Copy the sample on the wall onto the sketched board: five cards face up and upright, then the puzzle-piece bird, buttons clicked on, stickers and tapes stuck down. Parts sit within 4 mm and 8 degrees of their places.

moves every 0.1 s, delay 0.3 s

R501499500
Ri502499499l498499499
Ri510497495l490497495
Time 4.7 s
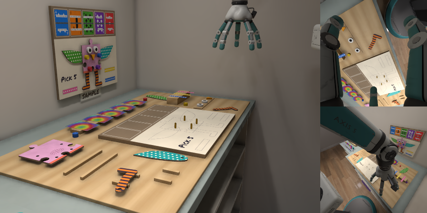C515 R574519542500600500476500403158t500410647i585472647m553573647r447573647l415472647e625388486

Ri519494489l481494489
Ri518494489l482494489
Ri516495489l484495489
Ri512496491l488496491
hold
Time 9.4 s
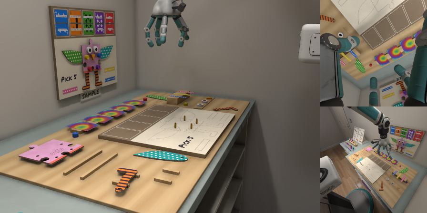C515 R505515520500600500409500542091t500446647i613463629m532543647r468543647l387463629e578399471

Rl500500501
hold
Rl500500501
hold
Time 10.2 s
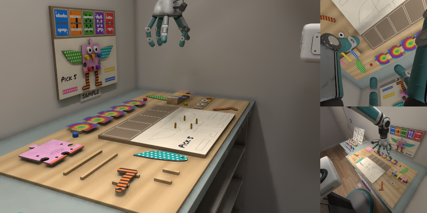C515 R505515520500600500409500542091t500446647i613463629m532543647r468543647l388464630e578399471

R501515500l498499498e500517500
R501519500e499520501
R502524500e498522502
R502524500e498522501
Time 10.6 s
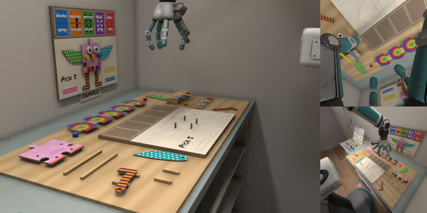C515 R505520520500600500409500542091t500446647i613463629m532543647r468543647l389464631e577404471

R501520500e499521501
R501518500e499520500
R501517500e500520500
R501518500e500521500
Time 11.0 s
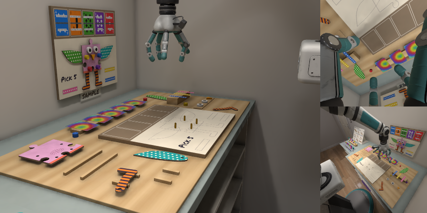C515 R505530520500600500409500542091t500446647i613463629m532543647r468543647l387463629e577413471

R501519500e500521500
R501520500e499521500
R502520500e499521501
R502520500e499521500
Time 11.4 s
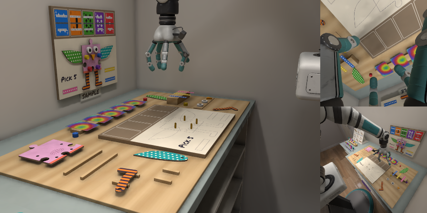C515 R505539520500600500409500542091t500446647i613463629m532543647r468543647l387463629e577422471

R501519500e500521500
R501519500e500521500
R501520500e499521500
R501520500e499521501
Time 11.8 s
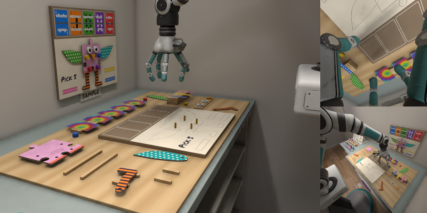C515 R505548520500600500409500542091t500446647i613463629m532543647r468543647l387463629e577432471

R501519500e500520500
R501516500e500520500
R501512500e502519499
R501507500e501513499
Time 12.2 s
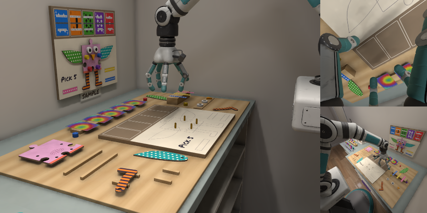C515 R505558520500600500409500542091t500446647i613463629m532543647r468543647l387463629e577441471

hold
hold
hold
hold
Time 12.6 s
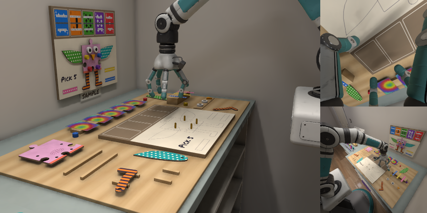C515 R505561520500600500409500542091t500446647i613463629m532543647r468543647l387463629e578446470

hold
R500508501
R499517502
R497524504
R496526504
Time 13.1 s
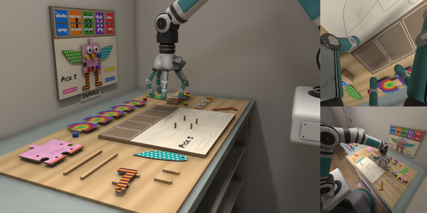C515 R505562520500600500409500542091t500446647i613463629m532543647r468543647l387463629e577446471

R498522502
R500515500
R501510500
R501508500
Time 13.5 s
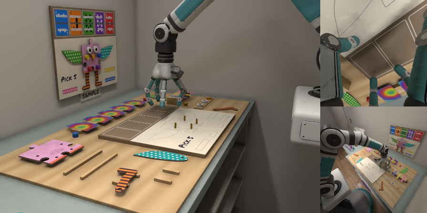C515 R504572521500600500409500542091t500446647i613463629m532543647r468543647l387463629e572451475

hold
Rr500502500
R502507500t500499500m500502500
Rm499502501
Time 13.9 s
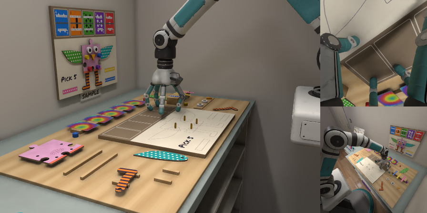C515 R503575522499600501409499542091t500446646i613463629m532543646r468543646l387463629e571452475

R502506500
R501498500r500503501
R500490502t500500501m499503501
R495484506m500502501r500501501
R490483511m500499500r500499500
R479489523500499500500
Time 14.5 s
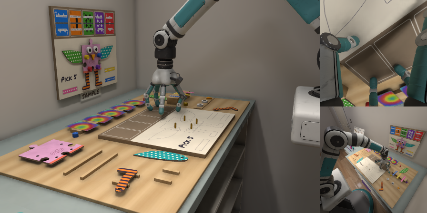C515 R503575522500600500409500542093t500446646i613463629m531544647r468544647l387463629e572452475

R469496534
R463500539
R462499539500499500500
R466500535
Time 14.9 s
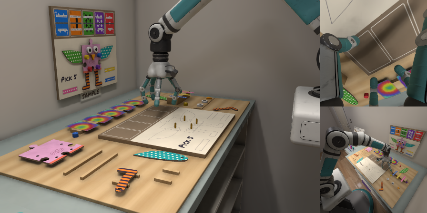C515 R496569529500600500409500541092t500446647i613463629m531544647r468544647l387463629e567458480

R471501530500499501500
R482506519
R492511509
R498507503
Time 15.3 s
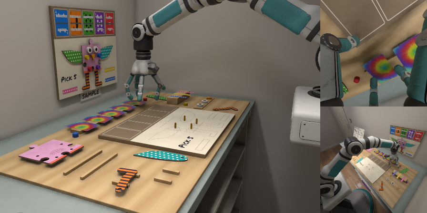C515 R480570546501600499408501540092t500446647i613463629m531544647r468544647l387463629e556477489

hold
hold
hold
hold
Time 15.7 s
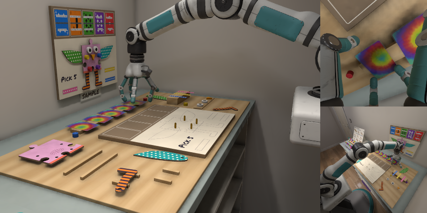C515 R476573550500600499408501540092t500446647i613463629m531544647r468544647l387463629e554482491

hold
R499503500t500504500m498497500r502497500
R497507501501501500500t500507500m496494500r504494500
R497508502t500510500m494492500r506492500
R497506502t500511500m494491500r506491500
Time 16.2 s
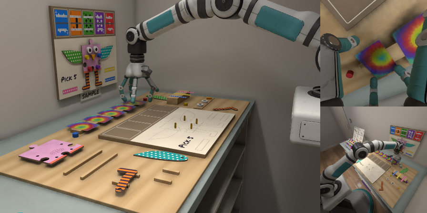C515 R476574550500600500408500540091t500447647i613463629m531543647r469544647l387463629e554483491

R497504502t500511500m493490500r502497500
R498504501t500511500m493489500r499502500
R499504501t500511500m493489500
R499504501t500511500m493489500
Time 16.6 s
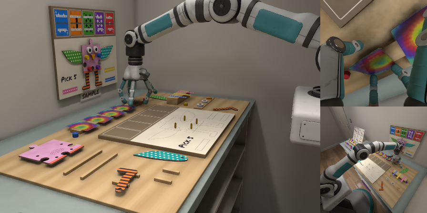C515 R473576551500600501409499540069t500460647i613463629m526536647r474536647l387463629e553487492

R500505501t500511499m492488499
R501505500t500500499m492488499
R501505500m491487499
R501505501500499499500t500507497i499500501m496494497r502496499l501500501
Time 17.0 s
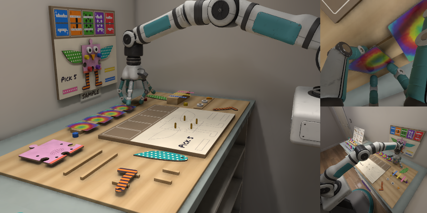C515 R471576552498600501409498541059t500471648i613463629m520529648r472539647l387463629e552489492

R502502500502499503500t500516495i497501503m495491495r506491498l503501503
R503498500504500506500t500522491i494502506m494488492r509487496l506502506
R500493501505500510500t500517493i493503506m496492495r506492497l508503507
R499490502506500512500t500514494i493502506m497495498r504495499l507502506
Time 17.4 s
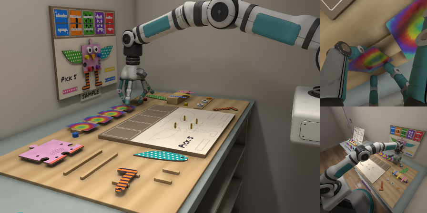C515 R471576552496600501408496540051t500472647i612463630m515523646r474535646l388463630e553487492

R499488502506500514500i494502505r502498500l506502504
R499487501506500514500t500516492i494502505m499498500r501498500l505502503
R498489501t500518491i497501503m499498499r501498499l504501503
R500496500t500512495i498501501m497496498r503495498l506502504
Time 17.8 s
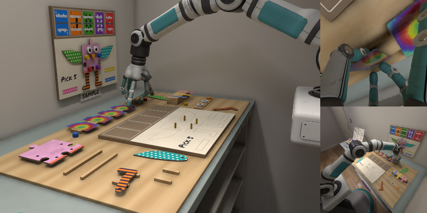C515 R471574552480598508411479540036t500474647i605466636m511515642r481527644l396466637e559474489

Rt500505499i499500501l507502504
Rt500488508i512496489m504506506r498503504l487496489
Rm504505506r498503504
R503497498501500503500t500493506m502504505r499502504
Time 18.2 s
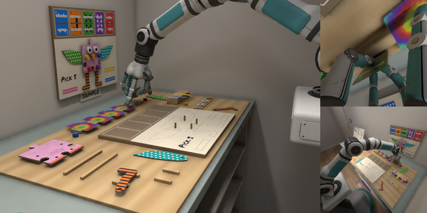C515 R470571552474596512412471539017t500494638i599468641m509512640r483523642l403468642e561470488

R507494497503500508500t500501502m499498501r502498501
R508491497504500509500t500504500m497497500r503497500
R504490499504500508500t500505500m497496500r503496500
R500492500503500505500t500505500m497496500r503496500
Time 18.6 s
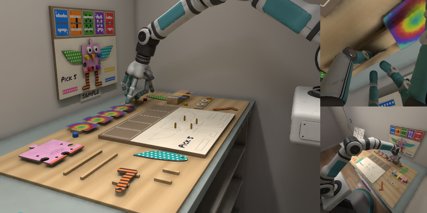C515 R471570552468594514414465538030t500483647i612464629m512516647r482525647l388464629e563466486

R498493501t500504500m497496500r503496500
R497494501t500505500m497496500r503496500
R498496501t500505500m497496500r503496500
R500497501t500505500m497495500r503496500
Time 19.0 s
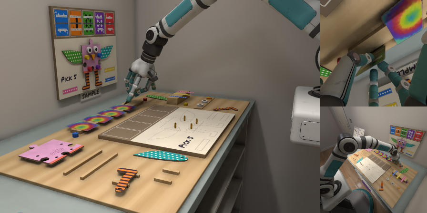C515 R471567552461590518417457536018t500489647i612463629m508512647r485521647l387463629e566462484

R501497500t500504500m497495500r503495500
R501496500m496494502r503495500
R500495500t500500499m498498501r503495500
R501490500t500500499m500499497r503495499
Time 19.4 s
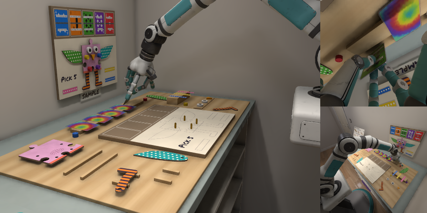C515 R470565552461590518417457536008t500494647i612463629m505508648r488516647l387463629e566462485

R502484500r504495499
R503479499r504496500
R504478498r503496500
R503484499r504495500
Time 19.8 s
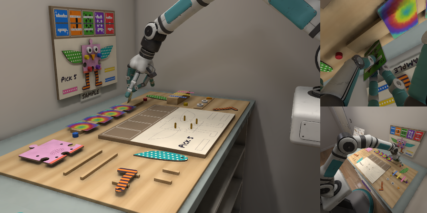C515 R470561552461590518417457536004t500493647i612463629m505507648r491511647l387463629e567460484

R502493500r505494501
R501498500t500502499m498499499r506493501
Rt500508496i499500501m494494496r505493494l503501503
Rt500513492i497501503m492491493r508490489l506502505
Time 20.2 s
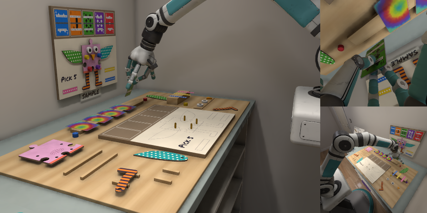C515 R471555552461590518417457536002t500493647i612463629m507507647r493508649l387463629e569458482

Ri495502505m492491493l506502505
R502499498499502500500t500509494i494502505m493493494r506493492l506502505
R503499493495510502500t500506496i494502505m494494496r505495495l506502505
R504499486490520504500t500505497i494502505m495495496r504496496l506502505
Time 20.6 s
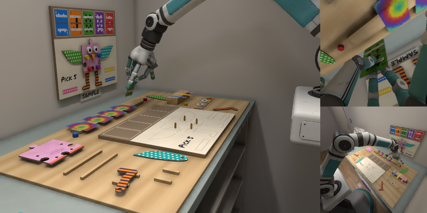C515 R471555552461590518417457536000t500495646i610464631m506506647r494507648l392465633e569458482

R506500478484531506500t500504498i494502504m496496497l506502504
R508500472480539507500i494502504r504496497l506502504
R508500470479542508500t500504498i494502504l505502503
R508500470479543508500t500504498l504501502
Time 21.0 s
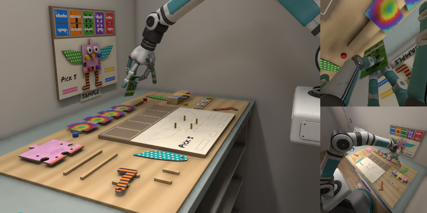C515 R473555546461591515435461565000t500494646i603467637m506507647r494508647l399467638e570455480

R509500471478543507500t500503498l501500501
R509500471478543506500i500500501m497497498r503497498l499500499
R508500471478543506500i501500499l498499499
R508500470478542506500i502499499l498499498
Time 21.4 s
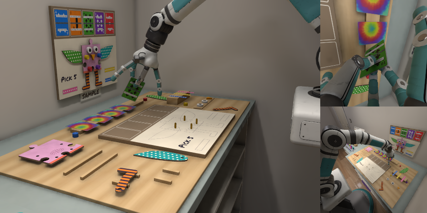C515 R476556532459591512494484599001t500494646i597468641m506507647r493508647l404469641e574449474

R509500470477542505500l497499498
R509500471477543505500i502499499
R508500471477543505500i501500499
R509500470477542504500
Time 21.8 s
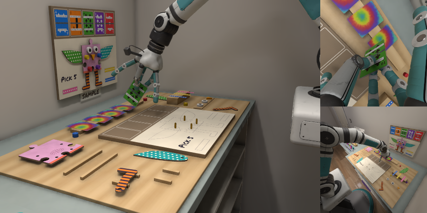C515 R479556519458590508556518581001t500494646i600468640m506507647r493508647l401468640e578444468

R509500471477542503500i501500499
R508500471477542503500l499500499
R508501473478540503500
R507503477481534502500
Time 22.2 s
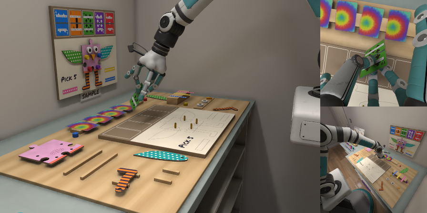C515 R482556506457590505589542520001t500494646i600468639m506507647r493508647l400467639e583441462

R505510485488521501500
R503518493494510501500
R506518497
R509514497
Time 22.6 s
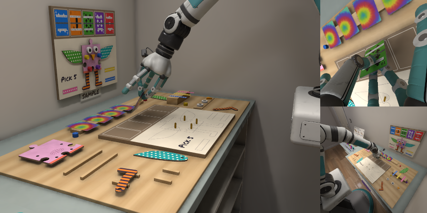C515 R485559495455589502583543465001t500494646i601467639m506507647r493508647l399467638e584439459

R511511496500500500500
R510510497t500503499
Rm497497498
R502501500
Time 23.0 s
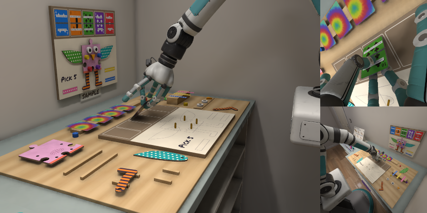C515 R488566494455589502582542461001t500494646i601467639m506507647r493508647l399467638e583440460

hold
hold
R499500501
R497500501
hold
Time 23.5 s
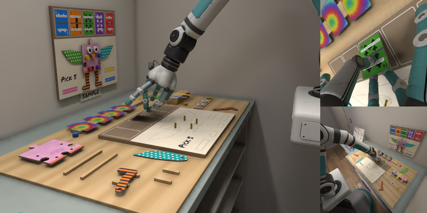C515 R489567493455589502582542461002t500494646i601467639m506507647r493509648l399467638e583440460

hold
hold
R501501500t500501500m498498499r501497499
R501502501t500501500m499500500r500500501
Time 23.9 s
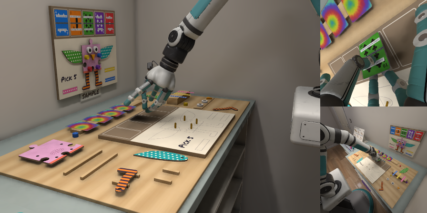C515 R488568493455589502582542462002t500494647i601467639m506508647r493509648l399467638e582441460

R500501501t500499500m501500500r500501500
Rm501500500r500500499
R503499500t500499499m501501499
R506500498t500499499r499501499
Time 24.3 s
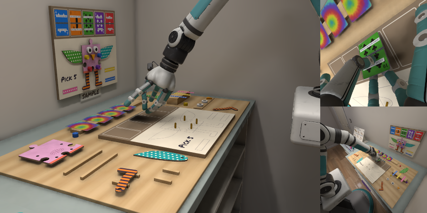C515 R488568494455589502582542461005t500493647i601467639m507509648r492511649l399467638e581441461

R508503497t500494499m503504499r497503499l499500500
R509507497t500489500i506498496m504507499r496505499l494498496
R508509497t500487500i509497493m505508499r495507499l492497494
R509510497t500492501i509497493m503506500l492497493
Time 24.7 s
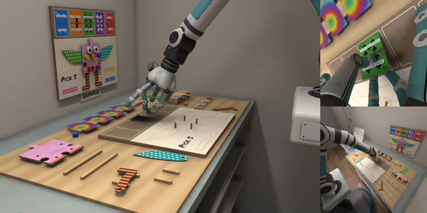C515 R489569493455589502582542461008t500491646i601467639m508510647r492511647l399467638e582440460

R514506494i506498494r498503500l494498495
R518499492i504499496l496499497
R515488494l497499498
R509480497
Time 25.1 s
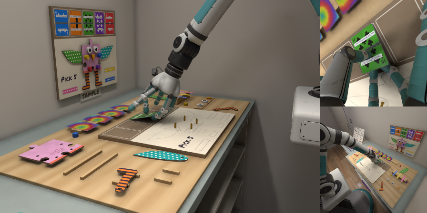C515 R494573491455589502582542461026t500479647i610464632m512517646r487517646l390464631e582440460

R502478500
R499481502
R499488502r500499500
R500495501
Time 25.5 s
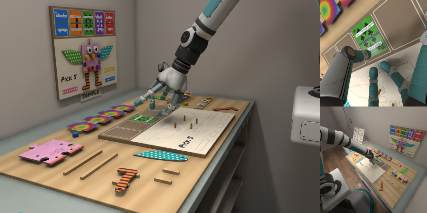C515 R497566489455589502582542461027t500479647i612464629m512517646r487518646l388463630e589437457

hold
hold
hold
hold
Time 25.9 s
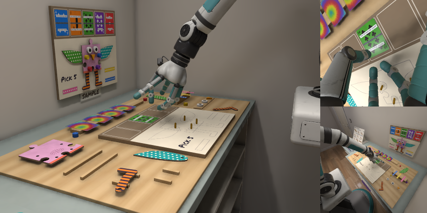C515 R497563489455589502582542461026t500479647i612464629m512517646r487517646l388464630e591436456

R498500502504491499500t500497499m502502500r498503500
R493501503509480497500t500493499m504505500r496506500
R489502505513470496500t500490500m506508500r495508500
R486502507516462495500t500491500m505508500r495508500
R485502507518459494500m504505500
R485502507519458495500
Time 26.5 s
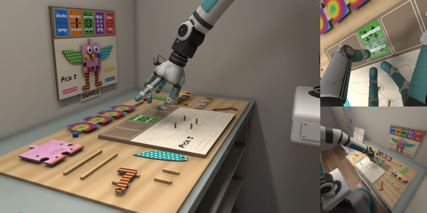C515 R494564490458591501589542483035t500474646i612464629m515520646r485520646l388464630e587438458

R485502507518457495500
R485502507516456494500
R484502507515456494500
R484502507514456494500
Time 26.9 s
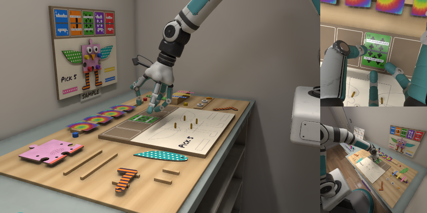C515 R487565493465594502581529550049t500467646i612464629m519526646r481527646l388464630e580442460

R485502507513456494500
R485502507513456494500
R484502507512456494500
R484503507510455494500
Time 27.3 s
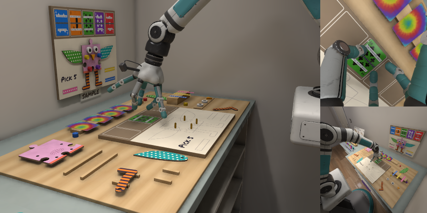C515 R480567496473596502531506595050t500467646i612464629m519526646r481527646l388464630e572447463

R485503507509455494500
R485502508509455494500
R485502507508456494500
R486502506507460494500
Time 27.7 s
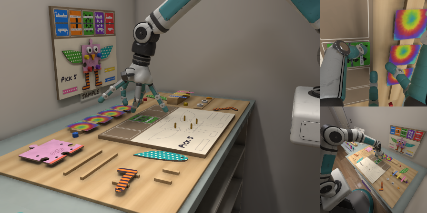C515 R473568500481598503463490592050t500467646i612464629m520526646r481527646l388464630e564453465

R491504505505471496500
R496505503503483498500
R499502501502493499500
hold
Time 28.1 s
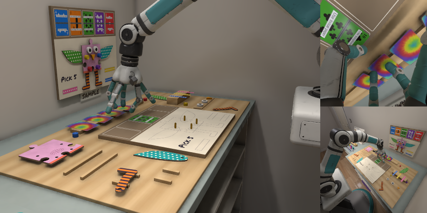C515 R466570502488599504415487551050t500467646i612464629m520526646r481527646l388464630e557460467

R501499500500500500500
hold
hold
R501502501
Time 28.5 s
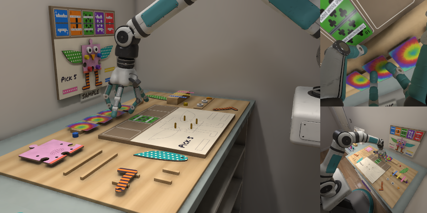C515 R465571503489599505410488542050t500467646i612464629m520526646r481527646l388464630e556461467

R501506501
R502506500
R504504499
R505502498
R506501498
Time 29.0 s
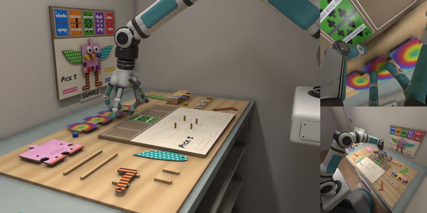C515 R465573503489599505410488542050t500467646i612464629m520526646r481527646l388464630e556462467

hold
Rt500498501
hold
hold
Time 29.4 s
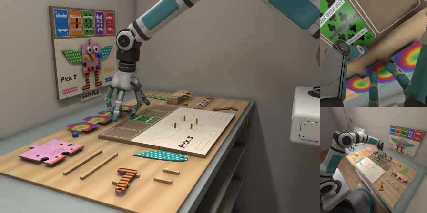C515 R467574502489599505410488542049t500469646i612464629m520526646r481527646l388464630e556461467

R502500500t500497501
Rt500497502
hold
R502500500t500496502
R502500500
hold
Rt500495501
R500498501
R499496502t500494502
R502491500
